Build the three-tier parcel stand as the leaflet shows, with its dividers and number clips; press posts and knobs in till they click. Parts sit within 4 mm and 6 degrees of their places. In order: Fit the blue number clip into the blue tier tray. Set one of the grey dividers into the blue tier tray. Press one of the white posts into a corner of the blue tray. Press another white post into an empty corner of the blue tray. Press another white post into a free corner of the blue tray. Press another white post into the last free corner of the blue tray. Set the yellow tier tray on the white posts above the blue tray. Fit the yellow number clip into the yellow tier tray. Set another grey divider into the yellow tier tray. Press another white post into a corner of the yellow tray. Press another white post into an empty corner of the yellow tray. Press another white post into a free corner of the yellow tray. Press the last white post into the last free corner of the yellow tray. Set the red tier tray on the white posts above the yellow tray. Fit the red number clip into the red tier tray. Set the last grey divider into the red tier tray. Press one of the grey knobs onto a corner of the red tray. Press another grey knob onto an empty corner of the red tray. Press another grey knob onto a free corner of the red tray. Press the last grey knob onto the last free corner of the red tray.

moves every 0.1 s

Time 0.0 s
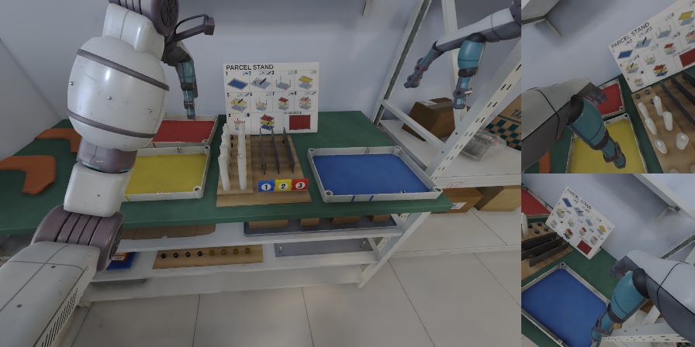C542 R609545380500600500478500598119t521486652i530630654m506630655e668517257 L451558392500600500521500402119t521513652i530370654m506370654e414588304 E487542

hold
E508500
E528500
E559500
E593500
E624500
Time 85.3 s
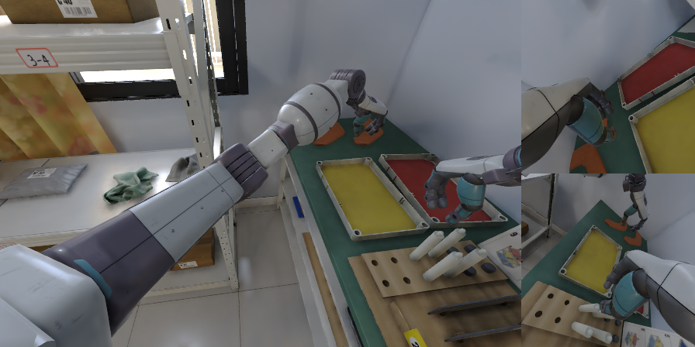C542 R605593323514598485501515599028t521534653i530582655m506582655e643479215 L602602425513596524403517482029t521466653i533417655m509418654e485581342 E523542

hold
hold
hold
hold
hold
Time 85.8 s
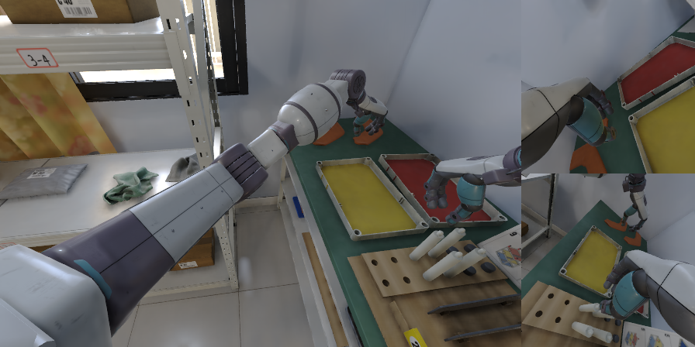C543 R605593323514598485501515599028t521534653i530582655m506582655e643479215 L602602425512596524403517482029t521466653i533417655m509418654e485581342 E523542

hold
hold
R494511505499499500500 L507509498501500500500
R488523509499498499500 L516518496502501500500
R480537515498496499500 L526530493503502499500
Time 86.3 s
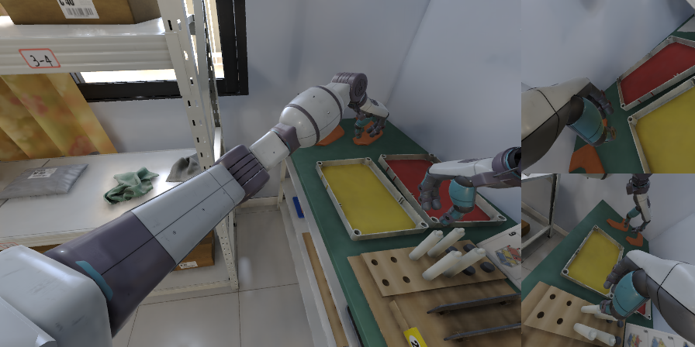C542 R604595325514598485500515599028t521534653i530582655m506582655e642480220 L604603425513596525403517482029t521466653i533417655m509418654e487582341 E523542

R477544519498495499500 L531535492504502499500
R474549520498494499500 L533539490504502499500
R474548518498495498500e501537546 L533536490504502499500e519499491
R476543516499495499500e510550534 L529531490504502499500e513493497
R480537513499496499500e513555524 L525526492504502499500e510489499
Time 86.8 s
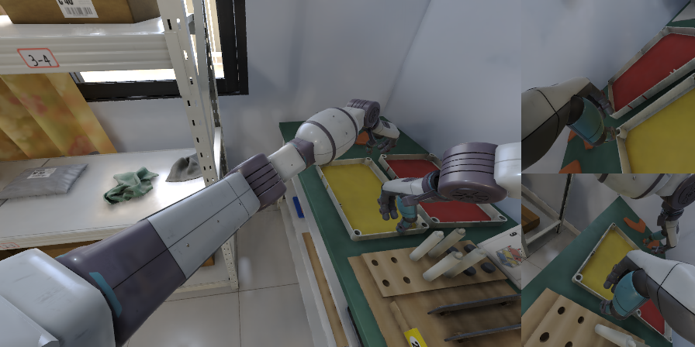C543 R591619334518597482492520598028t521534653i530582655m506582655e641493243 L621622420515594531403520487029t521466653i533417655m509418654e497583336 E523542

R486527510500497499500e511546514 L518520494e510492498
R491518507500498499500e509536507 L512513497502501500500e508494498
R496509504e506521501 L505506499e503498499
Le501499499
hold
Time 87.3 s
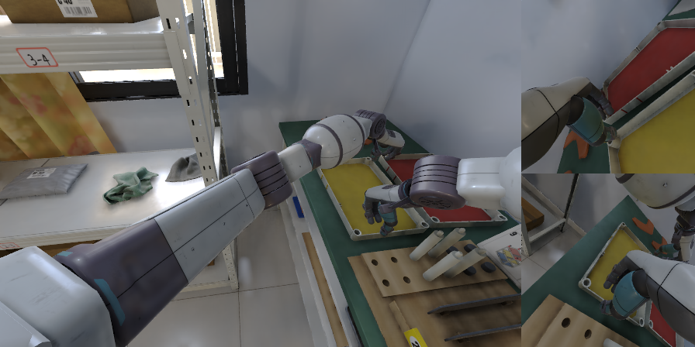C542 R586627337520596481489521597028t521534653i530582655m506582655e644508248 L626628418516593533403520489029t521466653i533417655m509418654e500580335 E523542

hold
R500501500
R500501500
hold
hold
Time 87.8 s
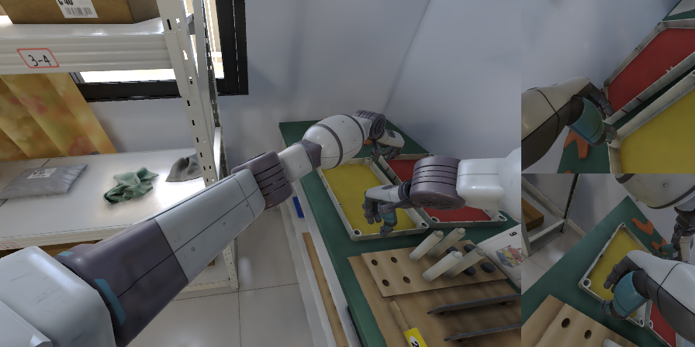C542 R586628337520596482489521597028t521534653i530582655m506582655e644508248 L626628419516593533403520489029t521466653i533417655m509418654e500580335 E523542

hold
R499509500500500501500t500503500i500496500m500497500 L501509499500499499500t500497500i500504500m501503500e499501500
R498518500t500505500i500494500m500495500 L502519498t500495500i500506500m501505500e500501500
R499525499t500505500i500494500m500495500 L502527499i500506500m500505500e501501499
R500524500t500504499i500497499m500498499 L501525500t500496500m500504500e503500499
R500519500t502516496i500489497m500495498 L500520500t500493498i500504498m500504498e503499498
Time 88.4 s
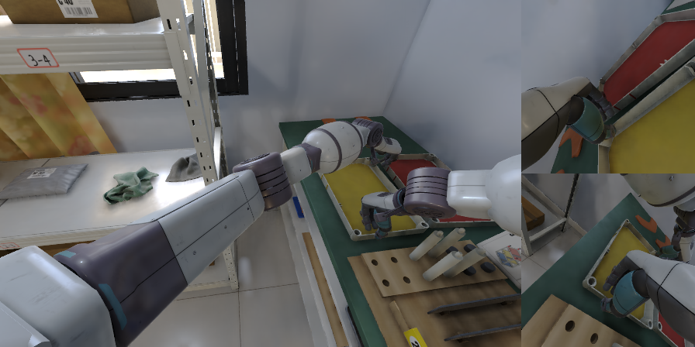C542 R586636337519596481489521597017t521539653i530576655m506577654e644513250 L627637418516593533403521488018t522461653i533424655m509423655e501580335 E523542

R499513500t500501500i500499500m500499500 L500514500t499500500i500501500m500501500e503499498
R499507500t500505499i500496499m500498500 L500507500t500498500i500502500m500502500
Rt499494502i500505501m500501501 Lt501490498i499505499m499505499
L500500500t500501500i500499500m500499500
Ri500504501
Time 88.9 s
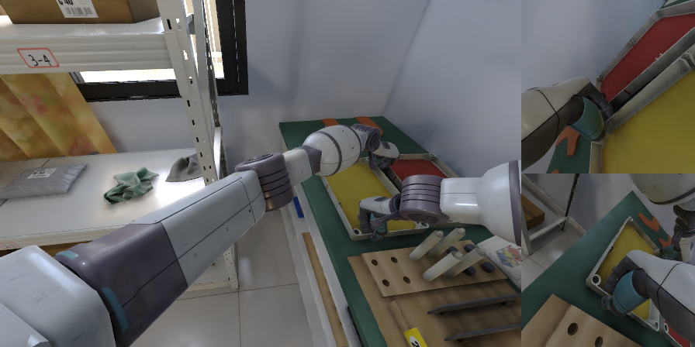C542 R586639337519596482489521597012t521542653i530574654m506575654e644515252 L627641418516593533403521488006t522454652i533428654m509427653e502580334 E523542

hold
Rt500504500i500498500m500497500 Lt500498501i500503501m500504501
Rt500506500i500496500m500495500 Li500504500
Ri500496500 Lt500496500i500506500m500505500
Rt500505500i500496500m500495500 Lt500495500i500506500m500506500
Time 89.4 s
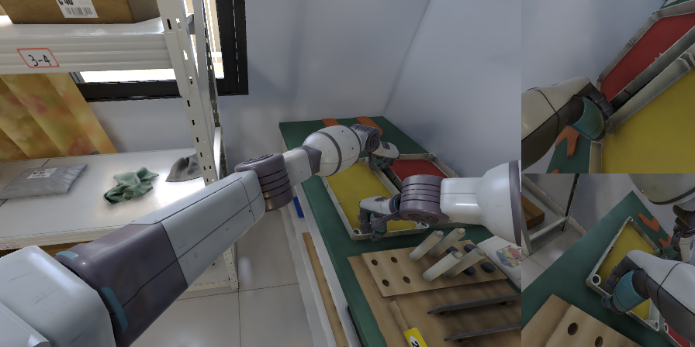C542 R586639337519596482489521597006t521546653i530572654m506571654e644516252 L627641418516593533403521488007t521456653i533429655m509429655e501580334 E523542

Rt500504500i500496500m500495500 Lt500495500i500505500m500506500
Rt500501500i500496500m500495500 Lt500496500i500505500m500501500
R500495500t500499500i500495500m500500499 L500495500t500497499i500503499m500503498
R500487500t501506498i500498499m500498499 L500487500t501488495i499506497m499507496e494491507
R500477500500501500500t502516495i500493497m500496498 L500476500t502479492i498509496m499511495e491485511
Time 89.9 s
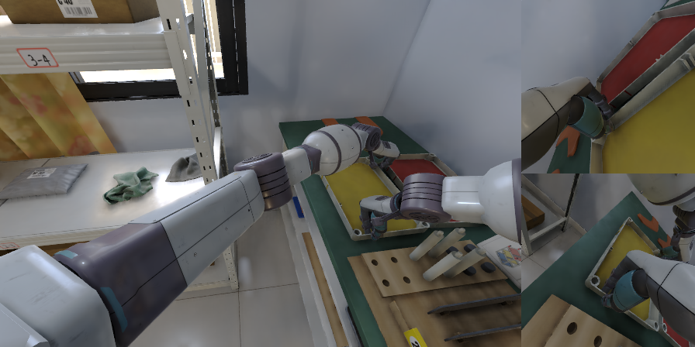C542 R585638337519596482489521597002t521546654i530568655m506568654e644514251 L627640418516593533403521488000t521454654i534434655m509432655e500579335 E523542

R500471499t502524491i499489495m500493497e502486489 L499469500t503477491i497510496m499511495e490484511
R499464499i499488495e507494483 L499463499e491485510
R500458499t503518493m501496498e507492481 L500456499i498510496e491482511
R501451500t503517493i500487495m501496498e503482481 L501449500e492478511
R501447500e500473483 L500446500e493476510
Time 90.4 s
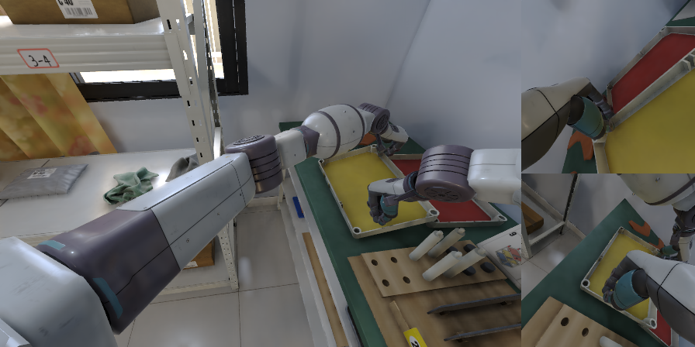C542 R586619337519597482489520597000t521555651i529567654m506563653e646508243 L627620418516593533403521488000t522453653i534435654m510434654e495570341 E523542

R499446500t503517493e498473483 L499444500e495475509
R499446500e497474484 L499445500e497474508
R500449500t502515494i499489495m500497499e497477485 L500449499499500500500e499475506
R501455500t501507497i500494498m500499500e497480487 L501454499e501476504
R501463500t500500499i500499500m499502501e497485490 L501461500e502479502
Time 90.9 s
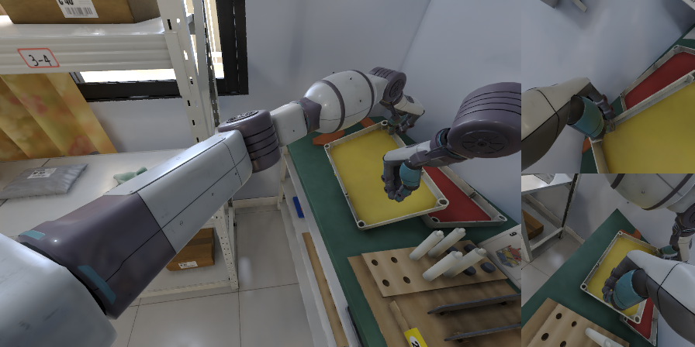C542 R586595337519596482489520597000t521555651i530567654m506563653e646496235 L627596418517593533403522488000t523454653i534435654m509435653e494558345 E523542

R500469501t500496500i501501500m499503501e497488492 L500469500t500476491m499507497e502483501
R500477500m500502501 L500476500e502486501
R499483500 L500483500
R500491500t501508498i499495498m500498499 L500489500
R500495501t502517494i499489496m500495497
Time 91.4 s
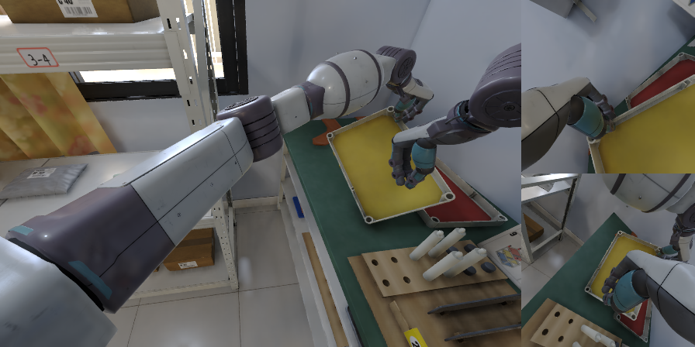C542 R585582337519596482489521597000t521551651i531568654m506566654e645491232 L627583418517593533403522488000t523454653i534435654m509435653e494552345 E523542

Rt500494502i500502501m500500501 L500498499499500501500
Rt500495502i500499501m500500501
Rt500497502
Rt501501499i500498499
Rt502512496i499493497m501496498
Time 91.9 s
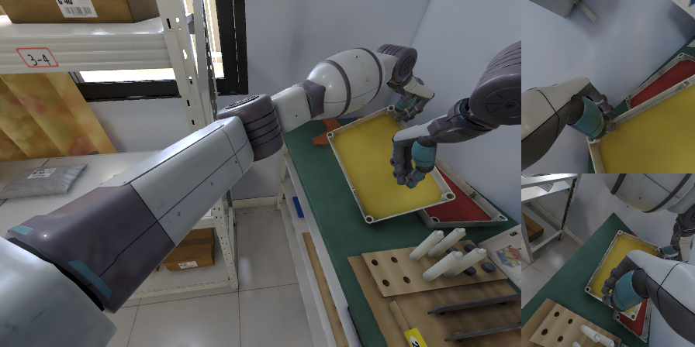C542 R586581337519596481489521597000t521550653i530566654m506565654e644491232 L627583418516593533403521488000t523454653i534435654m509435653e494552345 E523542

Rt503520492i499488495m501493497 Lt499475490m499506498
Rt502517494
R500502500t502511496i500492497m500497499 L499501500
R499510500t501503498i500498499m500503500 L498511501
R497519501t500489501i500510501m499513501 L497522501
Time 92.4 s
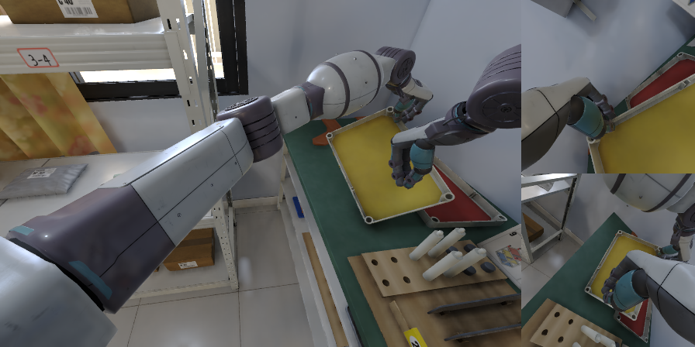C542 R585584337519596481489521597000t521553651i530566654m506564653e645491232 L626585418516593533403521488000t523453653i534435654m509435654e494553345 E523542

R496527502t500480501i501517501m500518501 L496532502
R496531503t500481502i500516501m500516501 L495533503
R496533503 L494536504
R495532502m500503500e500515515 L495535503
R495531502t500499500 L495535502
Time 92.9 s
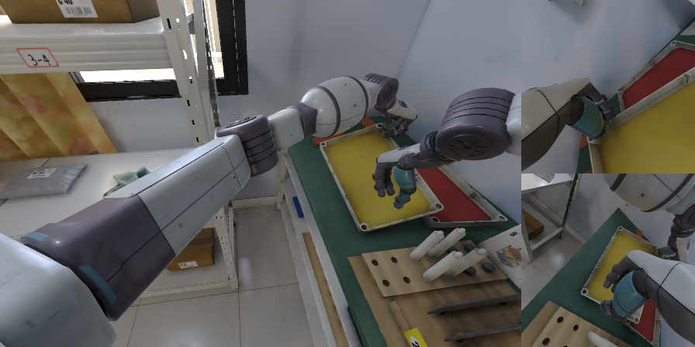C542 R583599338519596481490521597030t521533653i530584655m506582654e644497239 L624603419516593532403521488000t522452653i534435654m509435654e493562344 E523542

R495532502i500499500 L495534502
R496532502 L494537502e496516498
R495532502t501501500 L495535503e497515497
R495531502 L495534503e499514496
R496528502 L497531502
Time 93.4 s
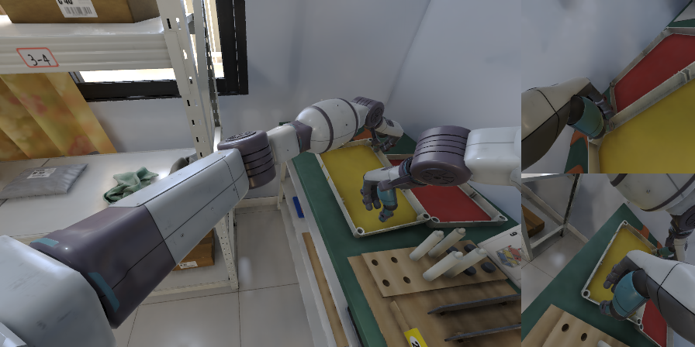C542 R581615339519596481489521597029t521534653i530583655m506582654e643504246 L622620421516593532403521488000t522452653i534434655m509434655e492570343 E523542

R497522502 L498528501
R498515501 L499527500501500500500
R499508500 L500523500
L500522500
L500521499
